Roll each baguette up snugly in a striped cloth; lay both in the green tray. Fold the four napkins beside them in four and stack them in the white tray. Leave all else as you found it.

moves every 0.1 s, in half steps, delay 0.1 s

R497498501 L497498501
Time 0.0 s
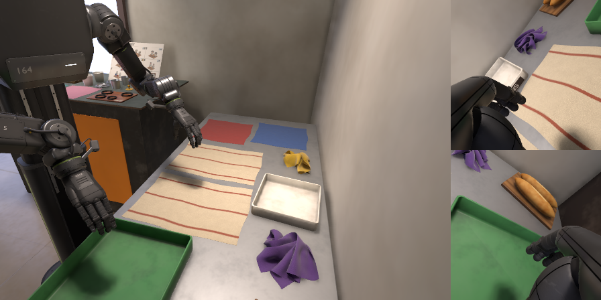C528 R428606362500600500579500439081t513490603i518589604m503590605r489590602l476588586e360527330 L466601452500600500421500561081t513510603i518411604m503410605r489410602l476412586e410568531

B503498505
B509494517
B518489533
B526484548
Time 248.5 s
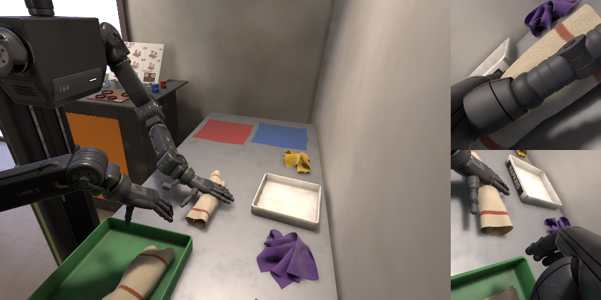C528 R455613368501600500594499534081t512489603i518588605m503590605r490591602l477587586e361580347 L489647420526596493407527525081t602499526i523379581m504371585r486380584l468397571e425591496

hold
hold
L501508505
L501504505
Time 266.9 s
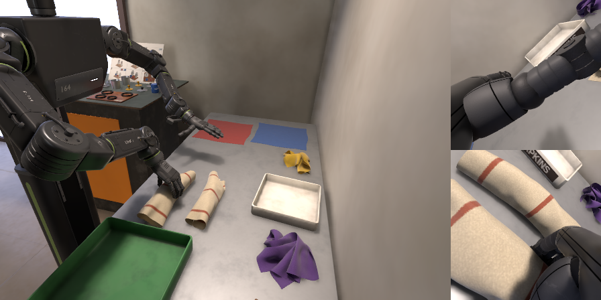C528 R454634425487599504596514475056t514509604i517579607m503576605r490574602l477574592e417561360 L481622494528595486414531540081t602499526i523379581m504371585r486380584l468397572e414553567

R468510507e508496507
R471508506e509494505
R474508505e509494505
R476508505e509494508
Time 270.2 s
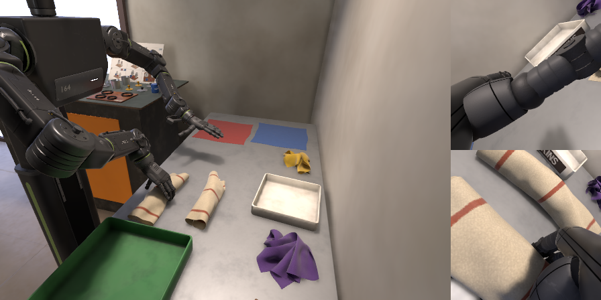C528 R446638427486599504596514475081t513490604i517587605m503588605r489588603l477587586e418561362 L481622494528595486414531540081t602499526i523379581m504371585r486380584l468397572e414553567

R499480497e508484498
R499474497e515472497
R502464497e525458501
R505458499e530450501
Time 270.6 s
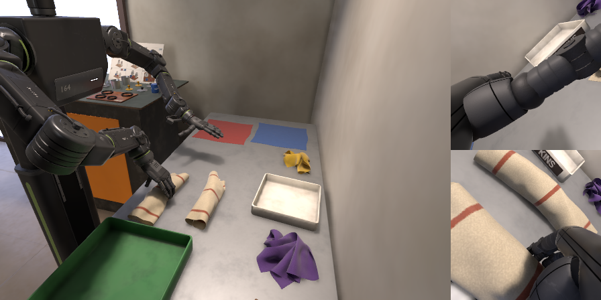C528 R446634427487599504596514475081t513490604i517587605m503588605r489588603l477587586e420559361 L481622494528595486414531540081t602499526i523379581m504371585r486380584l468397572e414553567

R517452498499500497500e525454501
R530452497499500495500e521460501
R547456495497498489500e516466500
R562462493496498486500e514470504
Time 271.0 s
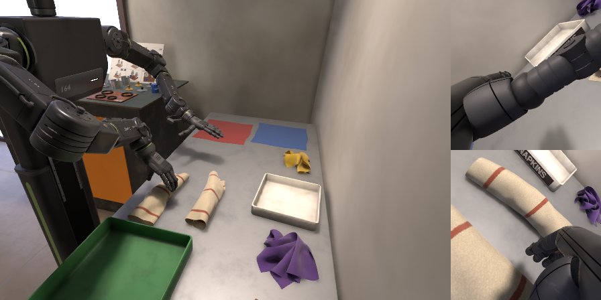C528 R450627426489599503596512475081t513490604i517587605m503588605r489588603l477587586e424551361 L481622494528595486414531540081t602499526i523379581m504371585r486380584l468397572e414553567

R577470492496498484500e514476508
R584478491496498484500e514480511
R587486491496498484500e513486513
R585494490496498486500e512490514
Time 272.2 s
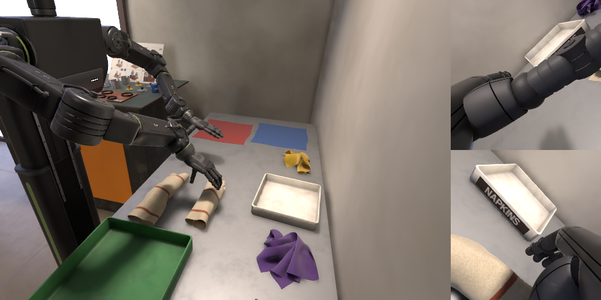C528 R487624422507600498597493477081t513490604i517587605m503588605r489588603l477587586e429547368 L481622494528595486414531540081t602499526i523379581m504371585r486380584l468397572e414553567

R512502495499500497500
hold
hold
hold
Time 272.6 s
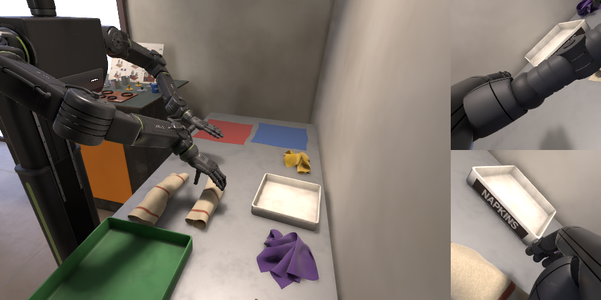C528 R490625422508600498597492477081t513490604i517587605m503588605r489588603l477587586e430547369 L481622494528595486414531540081t602499526i523379581m504371585r486380584l468397572e414553567

R497504501t500502500i500499500m500499500r500499500l500499500
R497514501t500504501i500498501
R498526499t500501500i501500500
R498538499i500502499e498518515
R498544499t500499500
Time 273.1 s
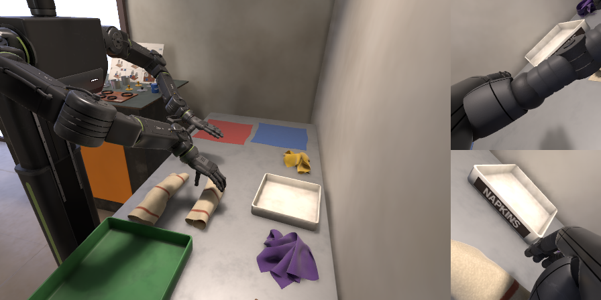C528 R490627422508600498597492478081t513493604i517585605m503587605r489587603l477586587e429549370 L481622494528595486414531540081t602499526i523379581m504371585r486380584l468397572e414553567

R497544501l500501500
R498540499
R498534499
R498526499l500499501
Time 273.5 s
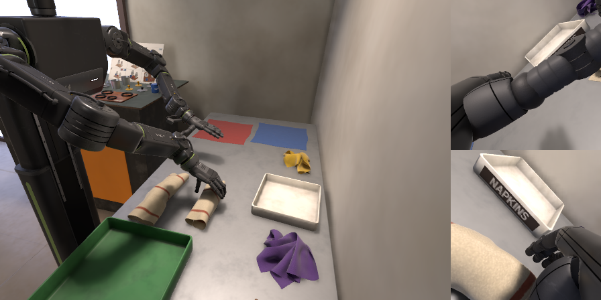C528 R490634422508600498597492478081t513492604i517587605m503587605r489587603l476587586e429553373 L481622494528595487414531540081t602499526i523379581m504371585r486380584l468397572e414553567

R498518499
hold
hold
hold
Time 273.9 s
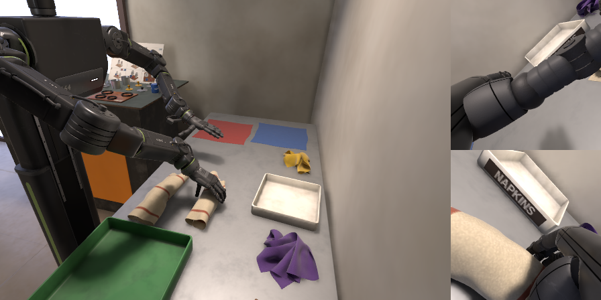C528 R490638422508600498597492478081t513492604i517587605m503587605r489587603l477585587e428555375 L481622494528595486414531540081t602499526i523379581m504371585r486380584l468397572e414553567

hold
Rt500506501i500493501m500495500r500496500l500496502
hold
Rt500505500i500494500m500495500r500496500l500496502
Rt500503500i500496500m500495500r500496500l500496502
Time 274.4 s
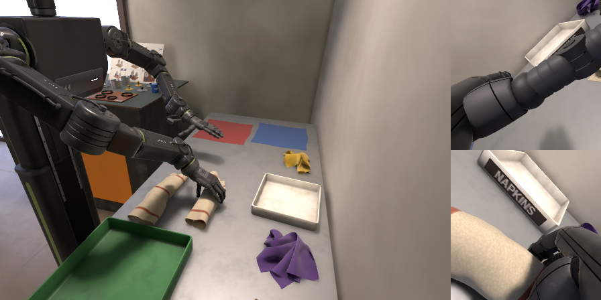C528 R490638422508600498597491478072t513497605i517580606m503583605r489584603l477581589e428555375 L481622494528595486414531540081t602499526i523379581m504371585r486380584l468397572e414553567

Rt500503500i500496500m500495500l500496502
Rt500503500i500495500m500495500r500496500l500496502
Rt500503500m500495500r500496500l500496501
Rt500503500i500496500m500495500r500496500l500495501
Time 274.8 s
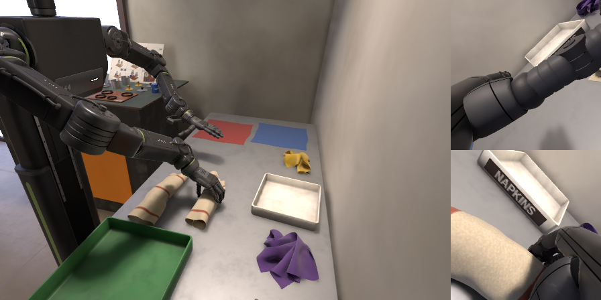C528 R490638422508600498597491477062t513501605i517575605m503577605r489579603l477576591e428555375 L481622494528595486414531540081t602499526i523379581m504371585r486380584l468397572e414553567

Rt500503500i500495500m500495500r500496500l500496500
Ri501495500m500495500r500496500l500499499
Rt500503500i501495500m500495500r500496500l499501499
Ri500495500m500495500r500496500l499503498
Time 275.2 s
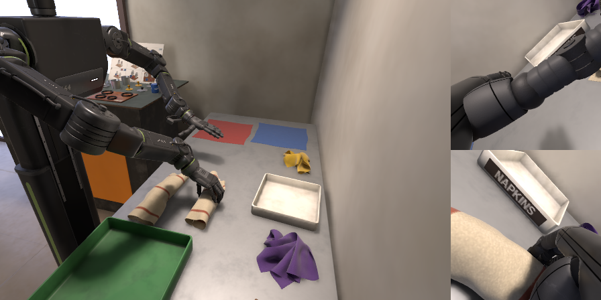C528 R490638422508600498597491477054t513504605i518570605m503571605r490574603l478568593e428555375 L481622494528595486414531540081t602499526i523379581m504371585r486380584l468397572e414553567

Ri500495500m500495500r500495500l499503498
Ri500495500m500495500r500495500l499503498
Rt500499500i500495500m500495500r500495500l499507498
Ri500495500m500494500r500495500
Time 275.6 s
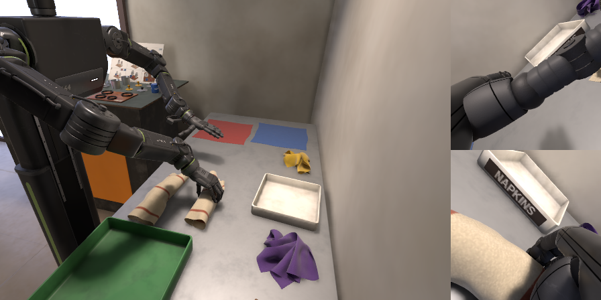C528 R490638422508600498597491477053t513502605i518567606m503567606r490568603l478568593e428555375 L481622494528595486414531540081t602499526i523379581m504371585r486380584l468397572e414553567

Ri500495500m500494500r500495500
Rt500501500i500494500m500494500r500494500
Ri500494499m500493499r500494499
Rt499502500i500493499m500493499r500494499
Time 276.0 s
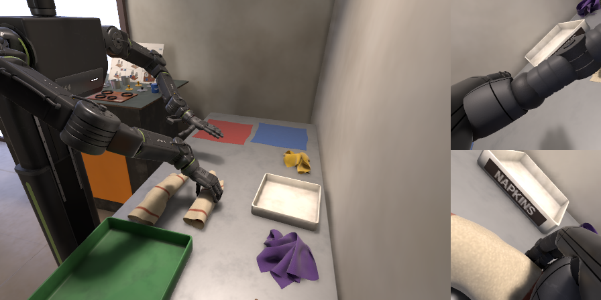C528 R490638422508600498597491478053t513497604i518563606m503563606r490563603l477572593e428555375 L481622494528595486414531540081t602499526i523379581m504371585r486380584l468397572e414553567

Rm500493499r500494499
Ri500494500m500498499
Rt499503501r500494500
Rt499506501i500497499m500497499r500493500
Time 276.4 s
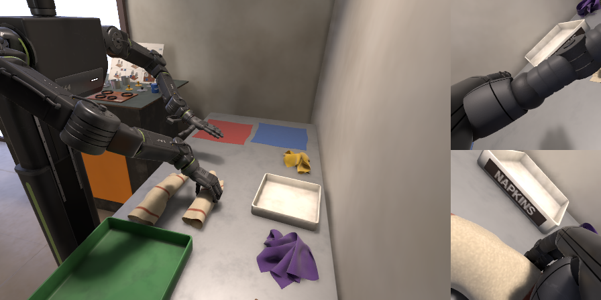C528 R490638422508600498597491478053t514496604i518561606m503561606r489560602l477572592e428555375 L481622494528595486414531540081t602499526i523379581m504371585r486380584l468397572e414553567

Rt499513502i500495499m500495499
R497500498t499521502i500492498m500494499r501496499
Rt500523501i499491498m500494498r501494498
Rr501494498
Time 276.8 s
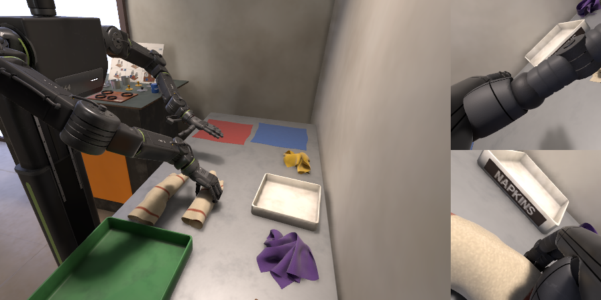C528 R490638422508600498597491478053t514495604i518560606m503560606r489560603l477573592e428555375 L481622494528595486414531540081t602499526i523379581m504371585r486380584l468397572e414553567

Rr500495498
hold
Rr500496499
hold
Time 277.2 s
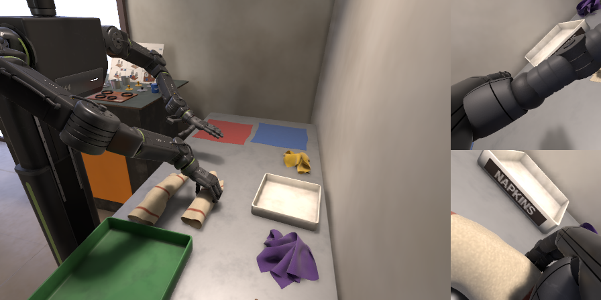C528 R490638422508600498597492478052t515496604i517561606m503560606r489560603l477573592e428555375 L481622494528595486414531540081t602499526i523379581m504371585r486380584l468397572e414553567

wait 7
R498496499
R498492499
R498486499
R498478499
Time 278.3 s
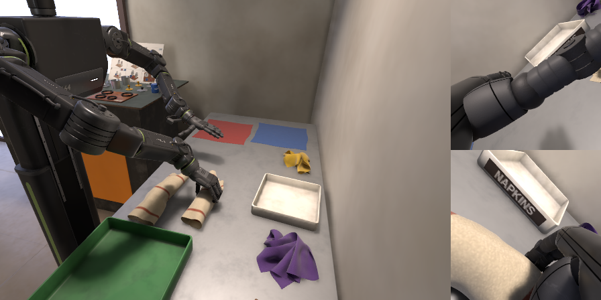C528 R490638422508600498597492477052t515496604i517561606m503560606r489560603l477574592e428555374 L481622494528595486414531540081t602499526i523379581m504371585r486380584l468397572e414553567

R498470499
R497464498e508476491
R495458497e508470486
R495454492
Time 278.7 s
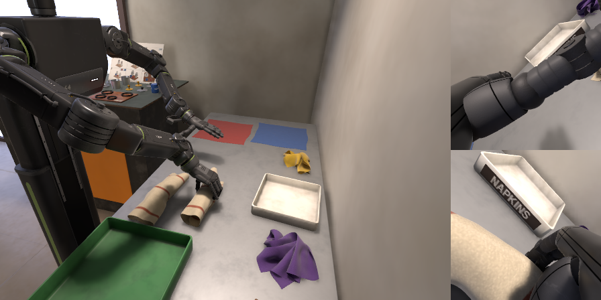C528 R490634422508600498597491477052t515496604i517561606m503560606r489560603l477574592e429553373 L481622494528595486414531540081t602499526i523379581m504371585r486380584l468397572e414553567

R493450489
R493444484
R488442481
R487438474
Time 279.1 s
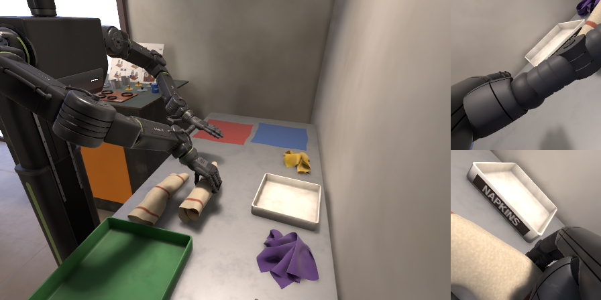C528 R490626421508600498597491477052t515496604i517561606m503560606r489560603l477574592e429547369 L481622494528595486414531540081t602499526i523379581m504371585r486380584l468397572e414553567

R483442467e490458457
R480448456e485458451
R476458442e477462445
R470468429e468468440
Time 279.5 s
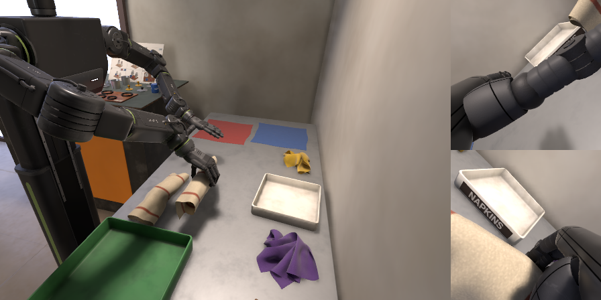C528 R487616416509600498597491477052t515496604i517561606m503560606r489560603l477574592e428541362 L481622494528595486414531540081t602499526i523379581m504371585r486380584l468397572e414553567

R465478414
R460486402500502500500
R458494394
R456498390e432480427
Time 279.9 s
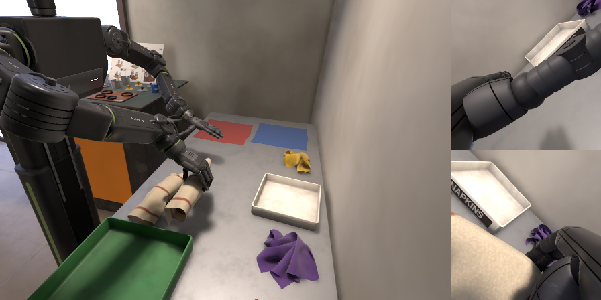C528 R482612403509600498597491477052t515496604i517561606m503560606r489560603l477574592e421536350 L481622494528595486414531540081t602499526i523379581m504371585r486380584l468397572e414553567

R457498389500502500500e428480432
R457498389e424480436
R454500389499502502500e419484441
R456500390e419484448
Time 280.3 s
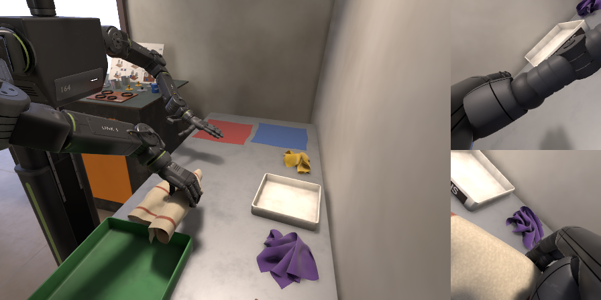C528 R476612384509600498597491476052t515496604i517561606m503560606r489560603l477574592e408533338 L481622494528595486414531540081t602499526i523379581m504371585r486380584l468397572e414553567

R456500390500502500500e418486454
R458500394e419486459
R459504399500504500500e427486466
R461506405
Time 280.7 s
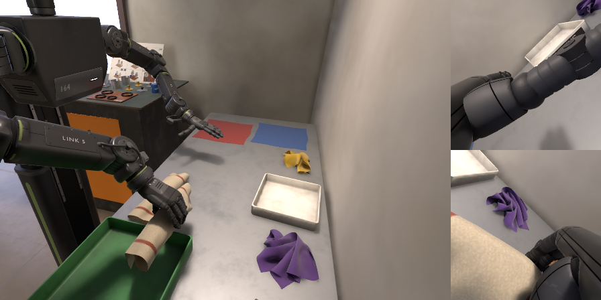C528 R469612366509600498597491475052t515496604i517561606m503560606r489560603l477574592e394531329 L481622494528595487414531540081t602499526i523379581m504371585r486380584l468397572e414553567

R464508411
R467512418
R468514421e447506487
R470516422e452508490
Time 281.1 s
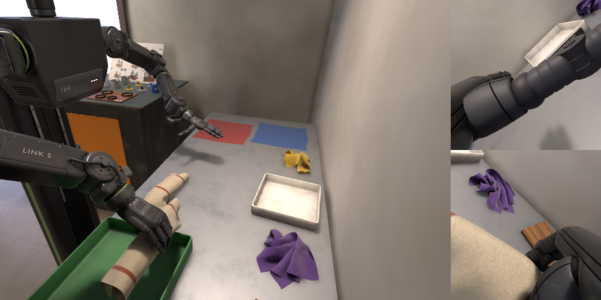C528 R463614351508600498596491474052t515496604i517561606m503560606r489560603l477574592e383529325 L480622494528595487414531540081t602499526i523379581m504371585r486380584l468397572e414553567

R469518426
R472520433
R475524444
R478526455
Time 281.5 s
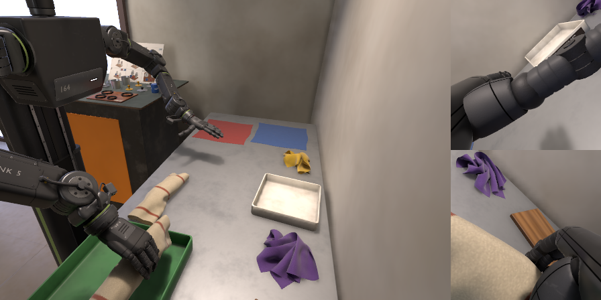C528 R458617338508600498596492474052t515496604i517561606m503560606r489560603l477574592e375530323 L480622494528595487414531540081t602499526i523379581m504371585r486380584l468397572e414553567

R483530469
R486532480
R489532491
R492530498
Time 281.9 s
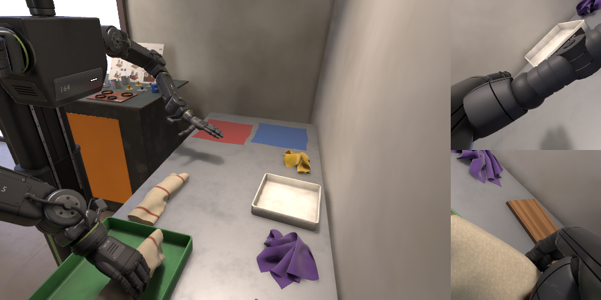C528 R455622332508600498596491474052t515496604i517561606m503560606r489560603l477574592e373532323 L480622494528595487414531540081t602499526i523379581m504371585r486380584l468397572e414553567

R495522501
R496514502
hold
hold
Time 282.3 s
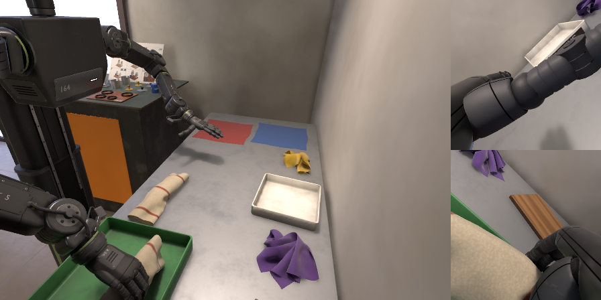C528 R454627331508600498596492474052t515496604i517561606m503560606r489560603l477574592e374535324 L480622493528595487414531540081t602499526i523379581m504371585r486380584l468397572e414553567

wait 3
R499498502
hold
R501498503
hold
R499498502
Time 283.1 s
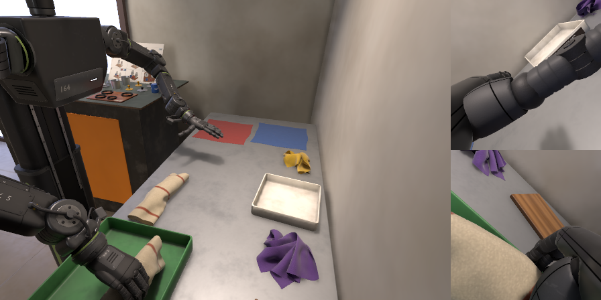C528 R454627331508600498596491474052t515496604i517561606m503560606r489560603l477574592e374535324 L480622494528595487414531540081t602499526i523379581m504371585r486380584l468397572e414553567

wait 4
R495502501
R491504504
R485508505
R480512507
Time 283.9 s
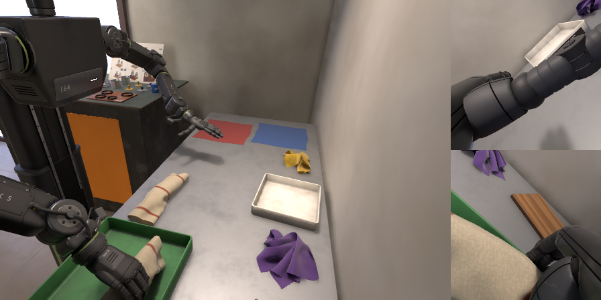C528 R454627332508600498596491474052t515496604i517561606m503560606r489560603l477574592e374535324 L480622494528595487414531540081t602499526i523379581m504371585r486380584l468397572e414553567

R475516506
R473518507
R470518508
R469516510
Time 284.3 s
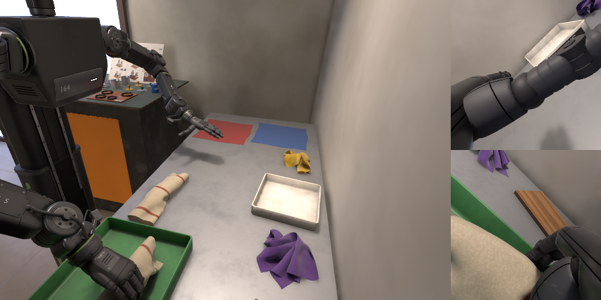C528 R451630332508600498596491474052t515496604i517561606m503560606r489560603l477574592e372537324 L480622494528595487414531540081t602499526i523379581m504371585r486380584l468397572e414553567

R466512510
R463510511
R462510510
R461508512
